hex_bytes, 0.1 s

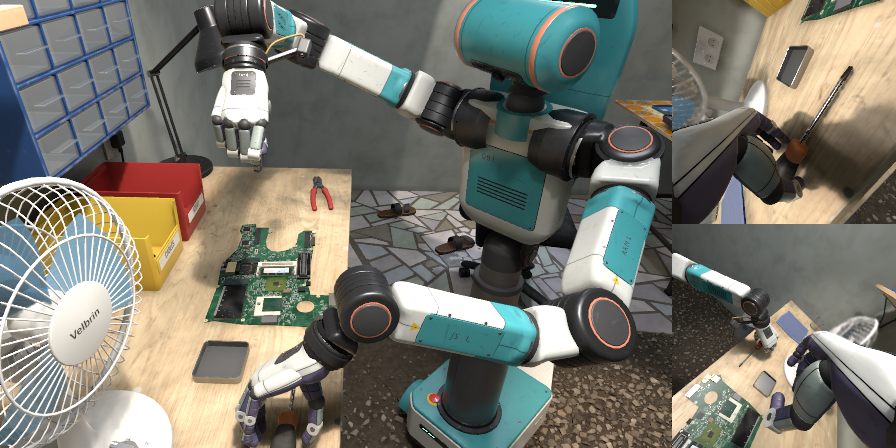R -115 288 629, 0 100 0, 4 0 -100, 23, tips 16 19 106, 17 77 105, 6 36 87, -9 32 79, -18 32 70. L -73 556 374, -4 92 -39, 98 -4 -20, 52, tips 15 -13 122, 21 -79 123, 3 -80 123, -12 -77 120, -28 -80 107. Camera 1455, 0 53 85, 100 0 0

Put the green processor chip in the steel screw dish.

800800800800800800CDB8017DA7FA80281E80A80D80C81980080D81A80080D81A800800800800800800745800800800800800800800800800800800800800800800
